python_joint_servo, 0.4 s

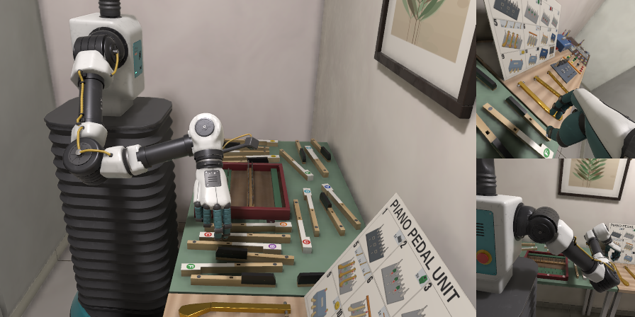R joints 9 49 103 11 -99 77, 412 -557 139, 1 -3 -100, 24 -97 3, 20, tips 15 29 124, 24 64 125, 6 64 125, -10 40 66, -22 39 60. Torso joints 354. Base. Camera 505 -1317 665, -7 91 -42, 100 8 2
arm.servo_j([0.150, 0.855, 1.803, 0.197, -1.733, 1.352])
arm.gripper.move(0.020)
arm.move_thumb(0.015, 0.029, 0.124)
arm.move_index(0.024, 0.064, 0.125)
arm.move_middle(0.006, 0.064, 0.125)
arm.move_ring(-0.010, 0.040, 0.066)
arm.move_little(-0.022, 0.039, 0.060)
torso.move(0.354)
base.move(0.000, 0.000, 0.000)

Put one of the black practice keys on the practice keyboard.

arm.servo_j([0.181, 0.734, 1.649, 0.046, -1.701, 1.404])
arm.gripper.move(0.021)
arm.move_thumb(0.015, 0.029, 0.125)
arm.move_index(0.024, 0.065, 0.125)
arm.move_middle(0.006, 0.065, 0.126)
arm.move_ring(-0.010, 0.040, 0.067)
arm.move_little(-0.021, 0.040, 0.060)
